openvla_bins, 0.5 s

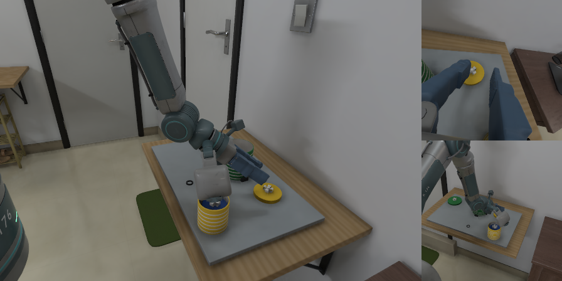R 129 93 630, 79 55 25, 5 36 -93, 42. Camera 477, 4 -88 -46

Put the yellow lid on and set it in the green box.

157 139 156 129 116 126 118
